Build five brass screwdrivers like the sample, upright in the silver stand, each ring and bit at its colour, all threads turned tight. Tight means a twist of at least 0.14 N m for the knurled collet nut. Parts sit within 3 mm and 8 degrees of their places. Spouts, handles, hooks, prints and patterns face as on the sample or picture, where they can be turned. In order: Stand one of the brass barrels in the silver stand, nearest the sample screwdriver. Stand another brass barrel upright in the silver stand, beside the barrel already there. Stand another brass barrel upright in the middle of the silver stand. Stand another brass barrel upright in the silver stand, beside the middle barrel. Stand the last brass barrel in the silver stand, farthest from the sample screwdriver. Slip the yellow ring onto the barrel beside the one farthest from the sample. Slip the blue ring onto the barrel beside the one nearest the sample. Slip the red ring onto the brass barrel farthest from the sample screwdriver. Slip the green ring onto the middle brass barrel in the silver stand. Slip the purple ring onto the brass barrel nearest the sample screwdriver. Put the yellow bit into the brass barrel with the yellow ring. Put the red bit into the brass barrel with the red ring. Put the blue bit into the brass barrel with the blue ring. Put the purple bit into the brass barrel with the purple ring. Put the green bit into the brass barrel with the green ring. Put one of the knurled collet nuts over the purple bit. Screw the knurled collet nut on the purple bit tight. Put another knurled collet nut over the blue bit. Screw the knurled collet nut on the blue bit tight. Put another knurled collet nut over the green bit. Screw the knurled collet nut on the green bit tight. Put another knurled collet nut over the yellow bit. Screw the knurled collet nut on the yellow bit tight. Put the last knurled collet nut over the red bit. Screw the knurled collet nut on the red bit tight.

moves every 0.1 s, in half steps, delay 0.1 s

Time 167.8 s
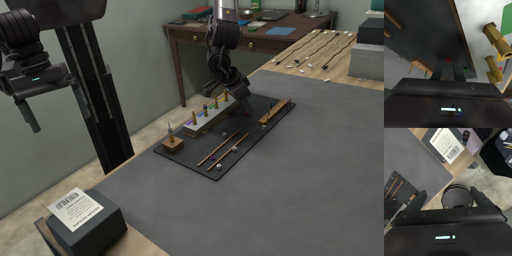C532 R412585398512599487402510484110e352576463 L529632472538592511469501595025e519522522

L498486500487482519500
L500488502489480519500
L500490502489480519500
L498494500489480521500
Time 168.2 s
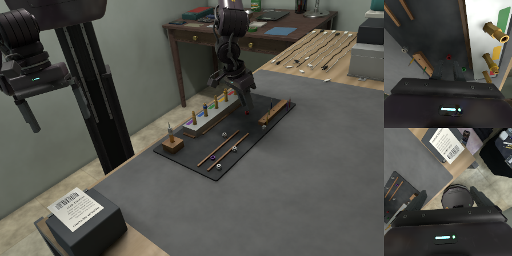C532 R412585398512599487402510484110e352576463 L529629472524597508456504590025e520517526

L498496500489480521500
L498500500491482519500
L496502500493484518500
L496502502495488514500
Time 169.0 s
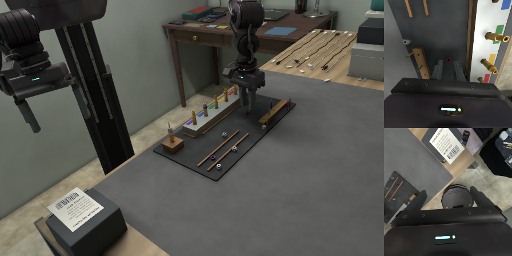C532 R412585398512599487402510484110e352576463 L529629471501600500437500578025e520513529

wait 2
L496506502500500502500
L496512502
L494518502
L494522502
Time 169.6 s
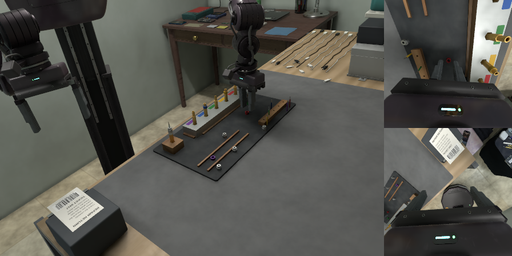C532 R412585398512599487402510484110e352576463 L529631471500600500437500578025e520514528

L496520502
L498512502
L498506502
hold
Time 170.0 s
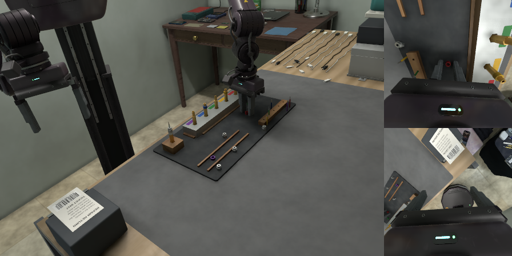C532 R412585398512599487402510484110e352576463 L528635471500600500437500578025e519517527

hold
L498498502498500500475
hold
hold
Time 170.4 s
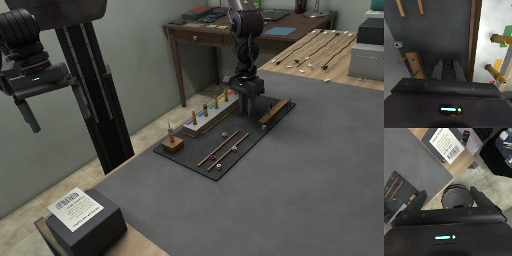C532 R412585398512599487402510484110e352576463 L528636472500600499437500578025e519516527

hold
hold
hold
hold
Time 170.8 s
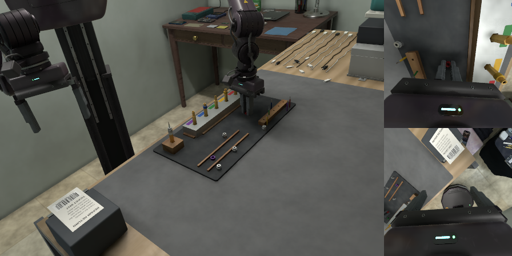C532 R412585398512599487402510484110e352576463 L528636472500600499437500578011e519516527

hold
L498490502498500502500
L496482504496498504500
L495472512489496509500
L493460522483494517500
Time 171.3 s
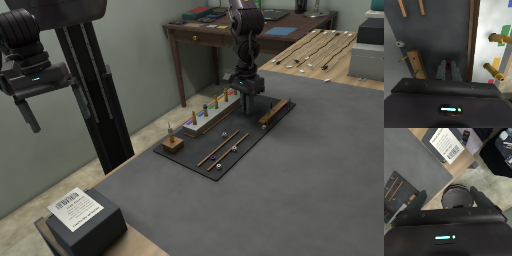C532 R412585398512599487402510484110e352576463 L528634472498600498437500577011e520515528

L492446538477492521500
L491436554475492522500
L490432563474492524500e477412549
L490434567474492526500e473426540
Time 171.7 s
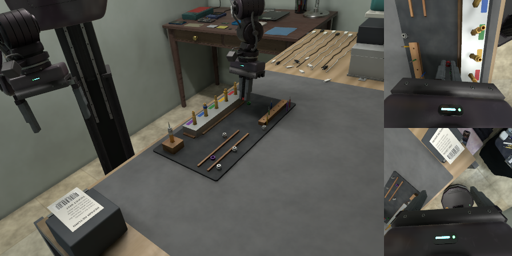C532 R412585398512599487402510484110e352576463 L527623479485597482432503574011e518498538

L490448565474492526500
L492464564476492527500
L493486550476492525500
L494504536479494523500
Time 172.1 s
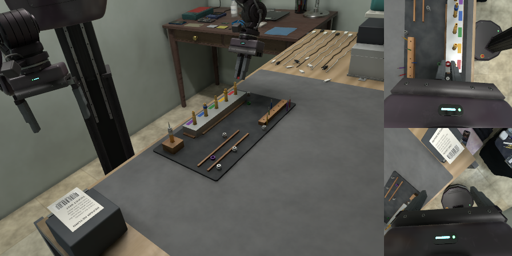C532 R412585398512599487402510484110e352576463 L525612494468587463427502569011e512485545

L493514522485496517500
L495514510491498511500
L496508504
hold
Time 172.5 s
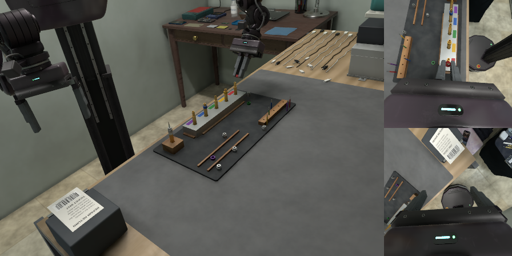C532 R412585398512599487402510484110e352576463 L525614499458577452425500566011e514490545

hold
hold
hold
L498500500
hold
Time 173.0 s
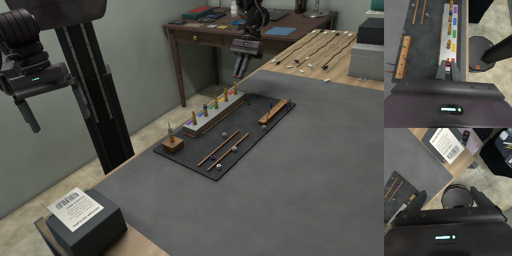C532 R412585398512599487402510484110e352576463 L525614499458577452425500566011e514490545

hold
hold
hold
L494500500
L492502495
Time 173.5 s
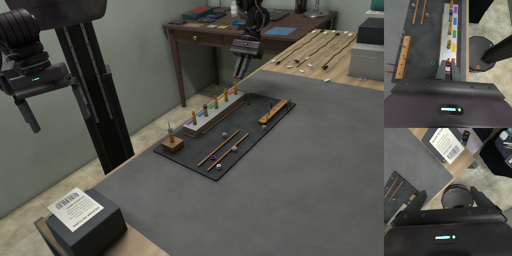C532 R412585398512599487402510484110e352576463 L525615499458577452425500566011e514490545

L490504493
L490504493
L492504494500498500500
L492504495
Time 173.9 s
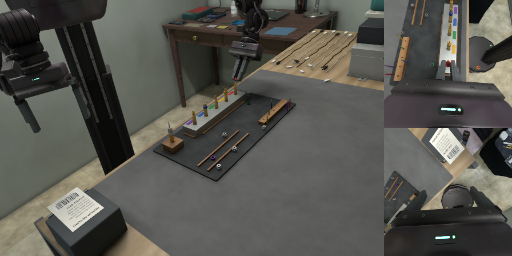C532 R412585398512599487402510484110e352576463 L523616497458577452425500566011e514491544

L494504496
L496504498
L498504500
L496504502
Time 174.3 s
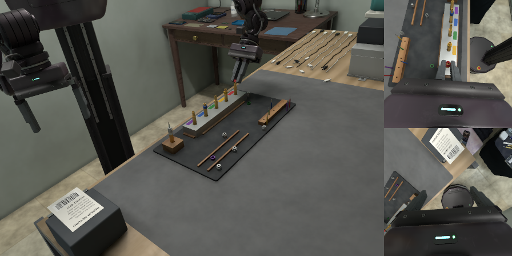C532 R412585398512599487402510484110e352576463 L522617496458577451424500565011e515492544

L496502500502500496500
L496502498509500491500
L494502498515500489500
L492502495515500487500
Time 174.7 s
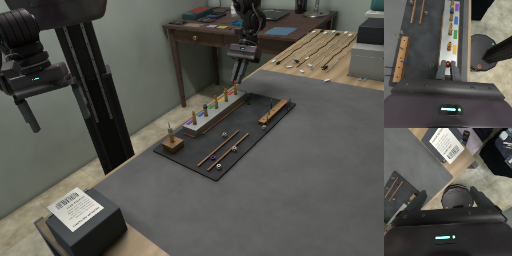C532 R412585398512599487402510484110e352576463 L522617496461580455424500565011e514491544

L492502495515500487500
L490502493515500487500
L489504491517500485500
L490504493521500481500
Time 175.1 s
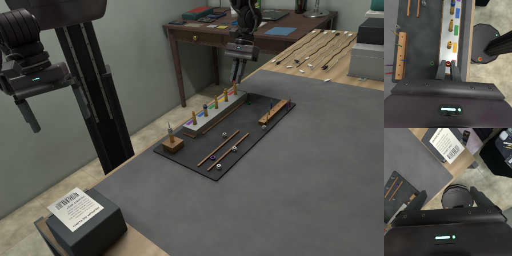C532 R412585398512599487402510484110e352576463 L522617496470589465424500565011e513487544

L490504493523500479500
L489506491525500480500
L491502491525502480500
L491500491523502479500
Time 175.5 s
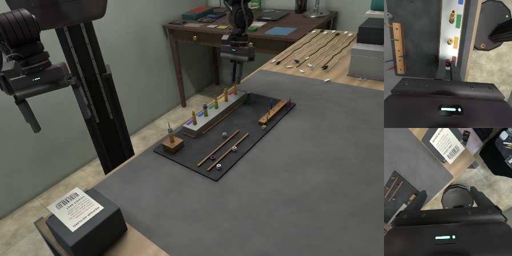C532 R412585398512599487402509484110e352576463 L522618496486598484424500565011e513486544

L490500493519500481500
L492500495515500485500
L494502498508500493500
L498504502
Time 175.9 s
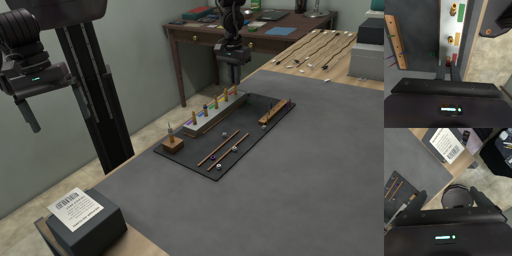C532 R412585398512599487402510484110e352576463 L522618496500600500424500565011e515489542

L500506504
L500506504
L500506504
L500506504
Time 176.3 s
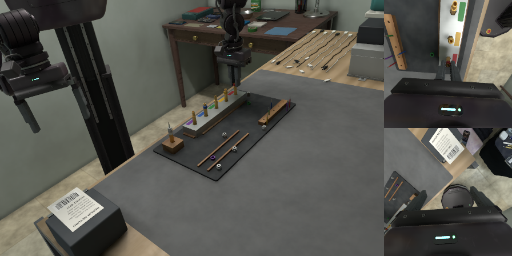C532 R412585398512599487402510484110e352576463 L522620496500600499424500565011e515490541

L500506502
L498502502
hold
hold
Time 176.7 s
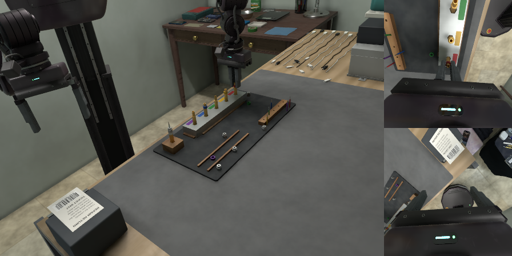C532 R412585398512599487402510484110e352576463 L522621496500600500424500565011e516491541

hold
L498498500500500500510
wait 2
L498498502
hold
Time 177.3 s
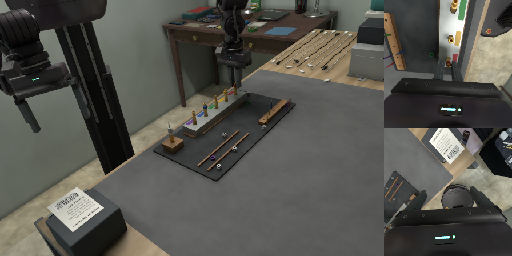C532 R412585398512599487402510484110e352576463 L522621496500600500424500565021e516491541

hold
L498494502
L498486502
L498476500500498498500e493494514
L498470500500490500500e493490512
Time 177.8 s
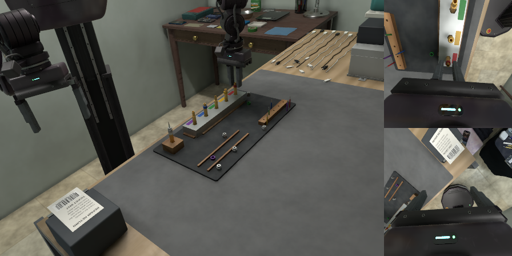C532 R412585398512599487402510484110e352576463 L522620496500600500424500565021e515490541

L500470498500482500500e493488510
L502480498500472500500
L504490494500466500503
L508494493500464500500
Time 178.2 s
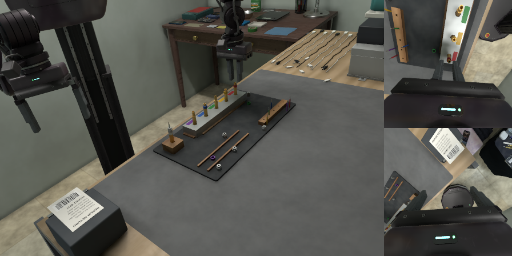C532 R412585398512599487402510484110e352576463 L523614496500600500416500554021e514488544

L509496491500464500500
L511498489500464500500
L511502487500464500500
L513504485500464500500
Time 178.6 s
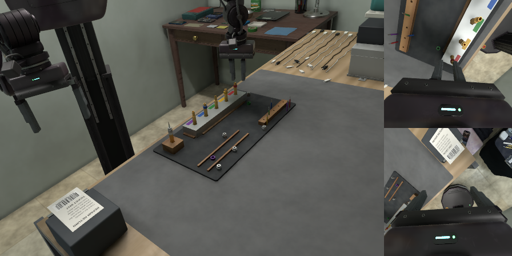C532 R412585398512599487402510484110e352576463 L525614494500600500404500529024e514489543

L515506487500464500500
L513510487500464500500
L513514487500464498500
L513518487500466498500
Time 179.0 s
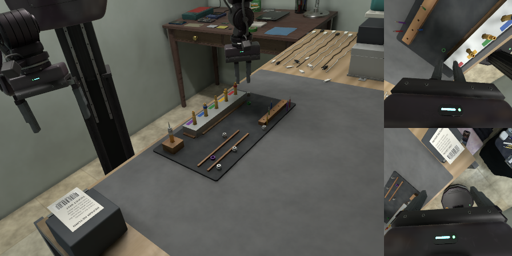C532 R412585398512599487402510484110e352576463 L529616490499600500400499501024e516493542

L511524489500464500500
L509528491500464500500
L506532492500466500500
L504536494500466500500
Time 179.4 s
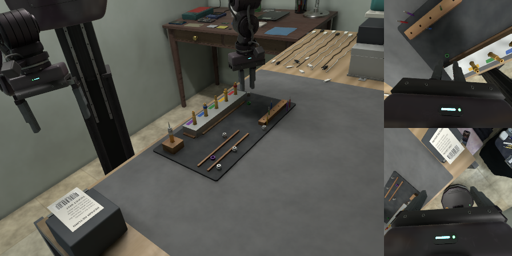C532 R412585398512599487402510484110e352576463 L532621487500600500403500474024e518499538

L504534496500470498500
L502524498500478498500
L498512500500488500500
L496504502
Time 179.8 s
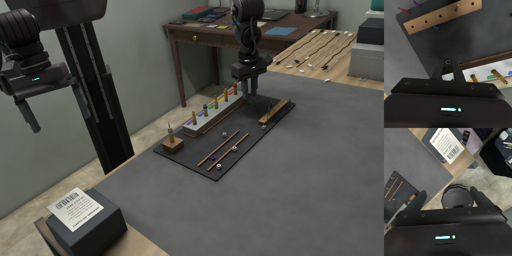C532 R412585398512599487402510484110e352576463 L533629486500600500412500453024e519504535

hold
hold
hold
hold
L498504500
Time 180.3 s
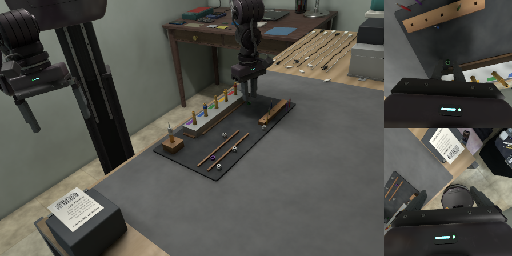C532 R412585398512599487402510484110e352576463 L533630486500600500412500452024e519505535

L498510502
L498518504498498498500
L498522504
L496518502500500500500
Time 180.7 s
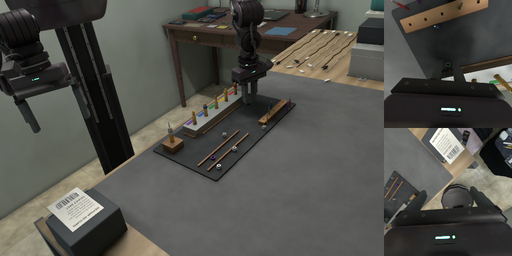C532 R412585398512599487402510484110e352576463 L533633486500600500413500451024e519506534

L498512500
L498506502
hold
hold
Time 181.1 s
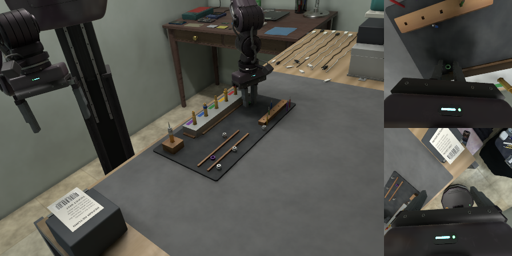C532 R412585398512599487402510484110e352576463 L533636486500600500413500451024e519508533

L498496502500500500476
hold
L498498500
hold
hold
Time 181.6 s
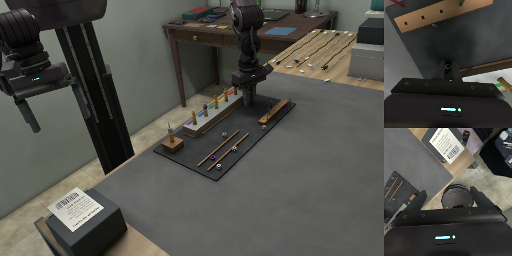C532 R412585398512599487402510484110e352576463 L533635486500600500413500451013e519508533

hold
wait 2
L498488502
L498478500498502500500
L496464500496508502500
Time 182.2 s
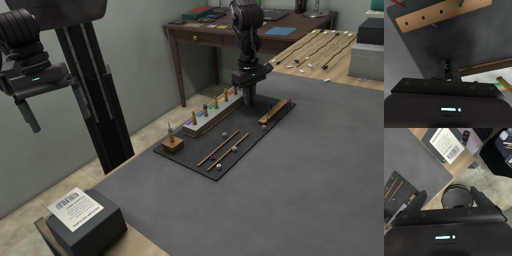C532 R412585398512599487402510484110e352576463 L533634486500600500413500451012e519508533

L492454499494516506500
L488454497490524507500
L482458493485530509500
L478462493483532509500
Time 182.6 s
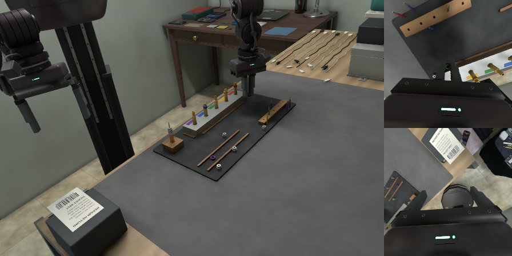C532 R412585398512599487402510484110e352576463 L531625486495600494407493465012e518501537

L474466492483532509500
L470472492481532509500
L467476490482530507500
L465478490482530505500
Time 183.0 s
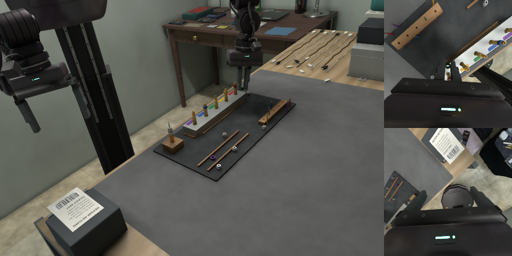C532 R412585398512599487402510484110e352576463 L526618483486597483402484490012e516493541

L463480490480530505500e493488512
L462484492480530505500e493492514
L463486490478530505500
L463488490478530503500
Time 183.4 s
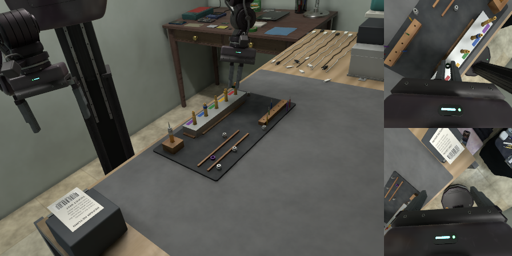C532 R412585398512599487402510484110e352576463 L518615481477593473403481516012e514490544

L465490490478530501500
L465494490476528500500
L466496492476528500500
L472496494476528500500
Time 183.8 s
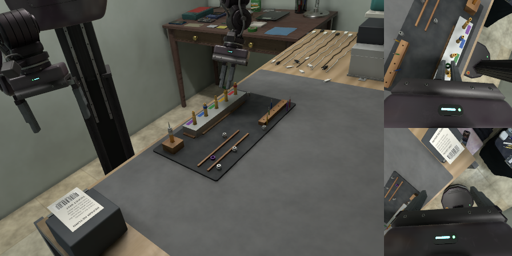C532 R412585398512599487402510484110e352576463 L510613478469587462410485540012e514488544

L476498492474526500500
L480500495476524498500
L484500497478522497500
L490500497482518497500
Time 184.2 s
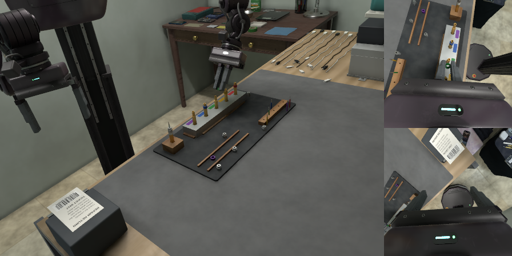C532 R412585398512599487402510484110e352576463 L506613477461580454420495560012e514489544

L494500500488510499500
L496498500494504500500
hold
hold
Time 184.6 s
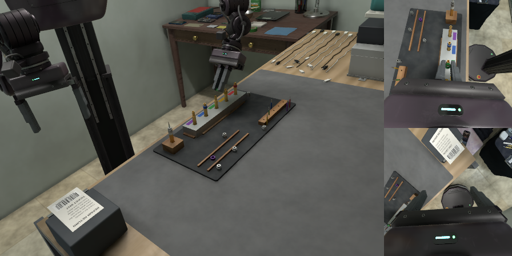C532 R412585398512599487402510484110e352576463 L505613476458576451424501565012e515491543

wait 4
L496500500
L494502498
L492504495
L490504493
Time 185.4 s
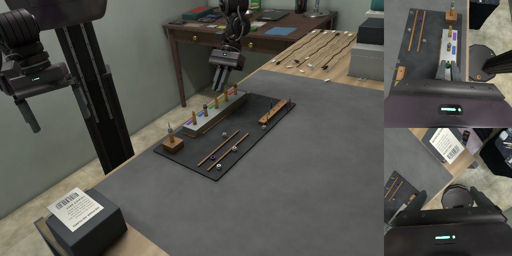C532 R412585398512599487402510484110e352576463 L505614476458576451424501565012e515491543

L490504493
L492504495500502500500
L494506498
L494506498
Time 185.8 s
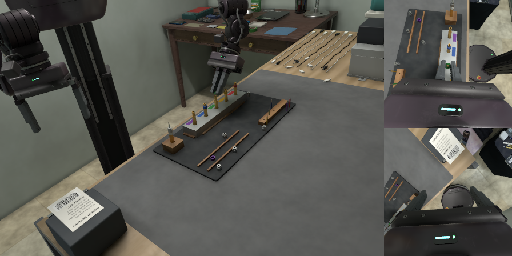C532 R412585398512599487402510484110e352576463 L503615474458576451425500566012e515492542

L496504500
L498502502502500498500
L498502502
L496502498506500494500
